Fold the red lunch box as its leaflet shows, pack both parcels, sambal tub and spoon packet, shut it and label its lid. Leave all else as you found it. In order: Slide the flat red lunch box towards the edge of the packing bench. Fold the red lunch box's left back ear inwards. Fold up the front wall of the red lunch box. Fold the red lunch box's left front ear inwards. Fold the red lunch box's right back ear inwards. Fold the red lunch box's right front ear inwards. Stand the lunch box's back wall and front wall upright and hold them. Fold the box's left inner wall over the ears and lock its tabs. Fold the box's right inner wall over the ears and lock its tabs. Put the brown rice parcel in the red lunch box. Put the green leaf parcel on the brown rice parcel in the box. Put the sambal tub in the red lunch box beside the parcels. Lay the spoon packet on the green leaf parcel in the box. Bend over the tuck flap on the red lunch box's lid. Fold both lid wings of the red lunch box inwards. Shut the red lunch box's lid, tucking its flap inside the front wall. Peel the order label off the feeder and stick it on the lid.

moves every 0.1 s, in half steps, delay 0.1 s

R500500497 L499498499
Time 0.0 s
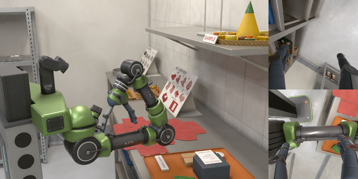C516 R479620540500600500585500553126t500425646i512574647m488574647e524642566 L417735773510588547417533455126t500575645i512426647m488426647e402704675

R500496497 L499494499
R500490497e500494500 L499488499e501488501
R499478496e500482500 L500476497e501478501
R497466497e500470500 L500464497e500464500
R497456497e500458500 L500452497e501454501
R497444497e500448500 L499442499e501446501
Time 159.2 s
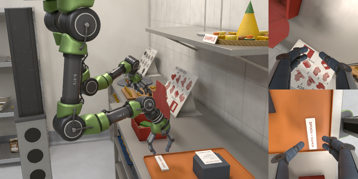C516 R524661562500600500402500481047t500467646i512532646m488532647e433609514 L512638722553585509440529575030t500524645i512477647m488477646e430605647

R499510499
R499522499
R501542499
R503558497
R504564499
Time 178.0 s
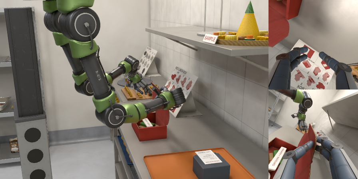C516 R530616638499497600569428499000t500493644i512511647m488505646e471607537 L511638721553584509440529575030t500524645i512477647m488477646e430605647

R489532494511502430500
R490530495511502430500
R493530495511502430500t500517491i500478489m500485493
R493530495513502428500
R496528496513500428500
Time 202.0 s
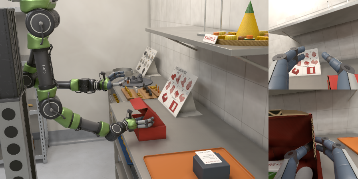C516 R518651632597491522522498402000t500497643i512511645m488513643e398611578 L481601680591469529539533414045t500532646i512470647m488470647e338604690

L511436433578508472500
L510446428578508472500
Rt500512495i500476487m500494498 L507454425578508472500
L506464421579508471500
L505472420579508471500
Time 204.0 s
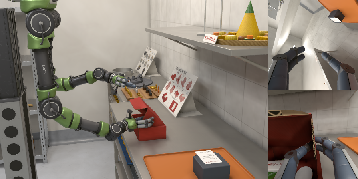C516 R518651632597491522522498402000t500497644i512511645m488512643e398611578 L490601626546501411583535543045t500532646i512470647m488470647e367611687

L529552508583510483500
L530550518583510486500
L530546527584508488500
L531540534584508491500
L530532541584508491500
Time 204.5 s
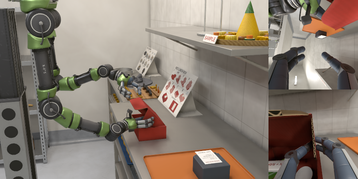C516 R518652632597491522522498402000t500497644i512511645m488512643e398611578 L496614628542547423588497547045t500532646i512470647m488470647e376611685

L531522548584508493500
L526514552585508498500
L523504555583508502500
L516496550575508504500
L510494534549506503500
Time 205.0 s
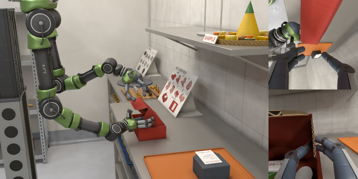C516 R518652632597491522522498402000t500497644i512511645m488512643e398611578 L502620638541582460590470531045t500532646i512470647m488470647e387610681

hold
hold
hold
hold
hold
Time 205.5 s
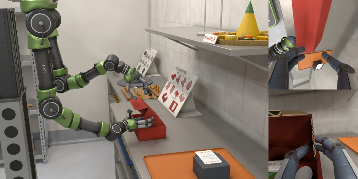C516 R518652632597491522522498402000t500497644i512511645m488512643e398611578 L503619643539589477591465521045t500532646i512470647m488470647e391609679

hold
hold
L499500499
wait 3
L498488513525502507500
L499482520546506517500
L501492504551506535500
L505512485538502547500
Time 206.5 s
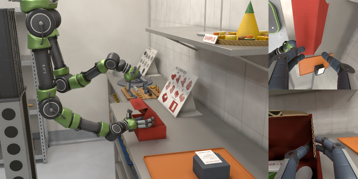C516 R518652632597491522522498402000t500497644i512511645m488512643e398611578 L503618645534594490593468515045t500532646i512470647m488470647e394609678

L519542477519492545500
L533566486504484534500
L533578497499484520500
L524578502
L518570505498496504500
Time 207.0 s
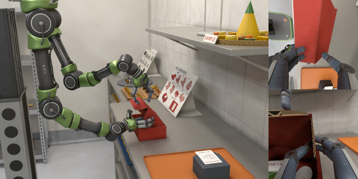C516 R518652632597491522522498402000t500497644i512511645m488512643e398611578 L508629643509600502598491518045t500532646i512470647m488470647e410603670

L521560505498498504500
L522546507
L520532506498500504500
L513518505
Li500501500
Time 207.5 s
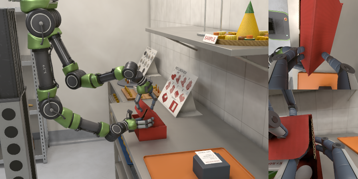C516 R518652632597491522522498402000t500496644i512510645m488512643e398611578 L512639644506600501598494520046t500532646i512469647m488469646e412602670

hold
L499502501i500502500m500502500
hold
Li500503500m500503500
Rt500507497i500487494m500497498 Lt500495500i500501500m500500501
R499498499t500499500i500499500m500499500 Li500500501m500500501
Rt500498500i500501500m500502500 Lt500495500i500500501m500500501
Rt500497500i500503500m500503500 Lt500498499i500502499m500503499
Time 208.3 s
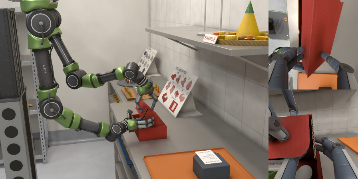C516 R518652632597491522522498402000t500496645i512511646m488512643e398611578 L513640644505600501598495519043t500528646i512468647m488468647e413601670

Rt500497499i500504499m500504500 Lt500496499i500506499m500506499
Rt500488500i500508500m500510501
Rt500483501i500510501m500513503
Ri500507501m500510503
Ri500504501m500504502 Lt500497499
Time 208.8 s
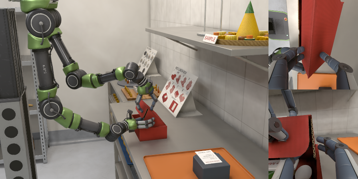C516 R518652632597491522522498402018t500485645i512518646m488521644e398611578 L513640644505600501598495519040t500526645i512469647m488469647e413601670

Rm500499501
Ri500501500m500497500
R499498499i500501500
R499498496
hold
R490500493
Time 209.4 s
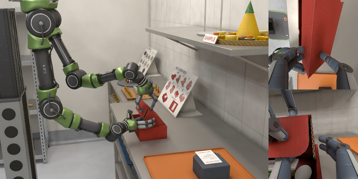C516 R518652631597491522522498402030t500476646i512523647m488523646e398611578 L513640644505600501598494519040t500526645i512469647m488469647e413601670

R475502491
R455502484
R436502481
R426500473500500500500
R422500463500500503500
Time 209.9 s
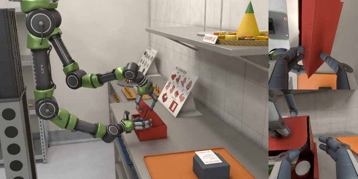C516 R512652629597491522522498402030t500476646i512523647m488523646e393611576 L513640644505600501598494519040t500526645i512469647m488469647e413601670

R438498445500498508500
R469496425499498517500 Li500503499
R506490418493494522500 L497502500500500497500
R543484425485490525500 L494506500502500493500
R576482444478486526500 L489512500503500486500
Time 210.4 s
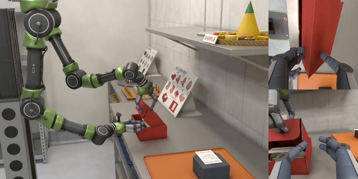C516 R503652617597499524524499403030t500476646i512523647m488523646e379609574 L512640644506600501598494519040t500526645i512470646m488469647e413601670

R605482463469486526500 L482522498504500478500
R624490478465492527500 L476530498505500470500
R635504487462500530500 L472534496508500465500
R639518488462506532500 L472536496509500462500
R639530488460512534500 L475538496507500463500
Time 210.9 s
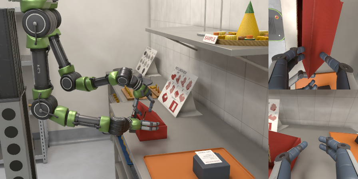C516 R523650609593522529533485407030t500476646i512523647m488523646e394611577 L510644643521598504596479519039t500526645i512470646m488470647e403606673

R636536491462512535500 L477538499506500465500
R633538497462510532500 L480536499506500468500
R616530499466508528500 L483534499507500469500
R589520502472504523500 L486530499507500472500
R555510501482502516500 L487526498505502476500
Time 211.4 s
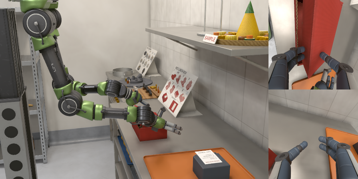C516 R551658607587548514532468411030t500476646i512523647m488523646e425607579 L506651643544590509588456518039t500526645i512470646m488470647e391609676

R527502502 L490518498503502483500
L492512500500502489500
R501498501499500501500
L497502500500500497500t500495499i500503500
hold
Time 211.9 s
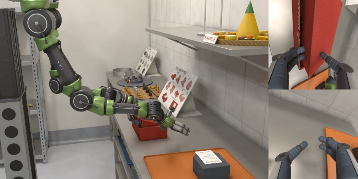C516 R559660607583555509533463413030t500476646i512523647m488523646e434603580 L505654642554584510582445516040t500527645i512470646m488470647e386610678

hold
hold
hold
L497500500500500506500t500498500i500502500m500502500
L494500500498500513500t500501500i500501500m500501500
R497498500 L492498500497500517500t500502500i500498500m500498500
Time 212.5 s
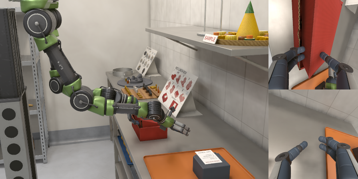C516 R559660607583555509533463413030t500476646i512523647m488523646e435603580 L505654642553584511582446516039t500526645i512470646m488470647e387610678

L490498498496500520500t500502500i500497500m500497500
L490498498495500521500t500502500i500496500m500496500
L490500498495500521500t500507500i500493500m500494500
L489502500495500521500t500508500i500496500m500496500
L490506498495500521500t500508500
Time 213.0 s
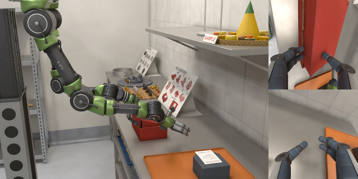C516 R559660607583555509533463413030t500476646i512523647m488523646e434603580 L503654642542590508589457518051t500533645i512465647m488465647e389609677

L492510500495500521500
L493514498496500522500t500503500
L493518501496500522500
L494518500498500521500
L496516501496500520500t500500501
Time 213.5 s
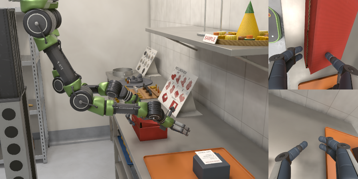C516 R559660607583555509533463413030t500476646i512523647m488523646e434603580 L501656641528596506594472519061t500541645i512463647m488463647e393609676

L496516501495500521500t500499501
L496514501495500521500t500498501
L499510501495500521500
L497508500t500497500
L497506500t500496500
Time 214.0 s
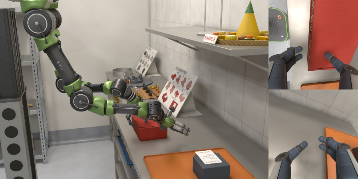C516 R559660607583555509533463413030t500476646i512523647m488523646e434603580 L501659641514599503597486519061t500541646i512463647m488463647e398607674

L496504501t500495500
hold
Lt500495500
hold
Lt500495499
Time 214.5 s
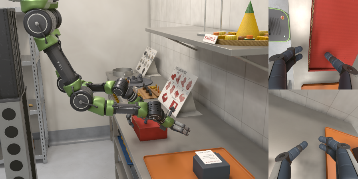C516 R559660607583555509533463413030t500476646i512523647m488523646e434603580 L501660641511599502597489519060t500540646i512463647m488463647e399607674

Lt500495499
Lt500495499
hold
L496500501t500491500i500508500m500509500
L496494501t500488500i500512500m500512500
L499482501497498503500i500512500m500512500
L503468500493494504500t500488500i500512500m500513500
L513452502484482506500t500489500i500512500m500512500
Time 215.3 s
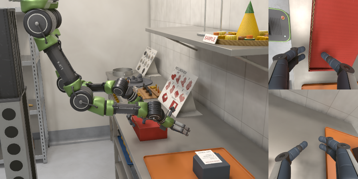C516 R559660607583555509533463413030t500476646i512523647m488523646e434603580 L500659641510599502598489520038t500528645i512472647m488473647e399607674

L522444504471466513500t500498499i500502499m500503499
L531440504460454518500t500491497i500508498m500508497
L537438504454448521500t500498500i500502500m500501499
L537438504451446521500t500492498i500507498m500508498
L537440504451446521500t500487496i500511497m500511497
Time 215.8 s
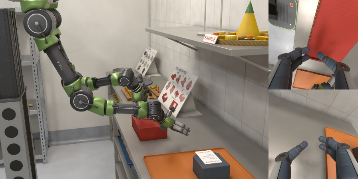C516 R559660607583555509533463413030t500476646i512523647m488523646e434603580 L505649641503598483591504542016t500517644i512483646m488484645e407604673

L535440506454448521500t500502501i500500501m500498501
L532444506455450519500t500497500i500503500m500502500
L528452504461456517500t500507503i500495502m500495502
L520464504470466514500t500503502i500498501
L513476502481478509500t500504502m500497501
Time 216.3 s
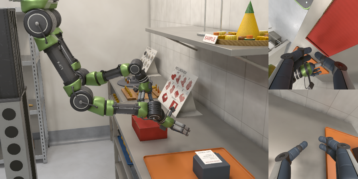C516 R559660607583555509533463413030t500476646i512523647m488523646e434603580 L512637641502588452568534565008t500512643i512487645m488488645e417600675

L506486503
L501492501496496501500m500499501
L499496501
hold
hold
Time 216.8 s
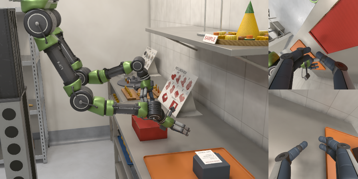C516 R559660607583555509533463413030t500476646i512523647m488523646e434603580 L514634641503584445559542568014t500516645i512485646m488485647e419599676

hold
hold
L496500501
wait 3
B501500501
B507499511
B517498527
B528497544
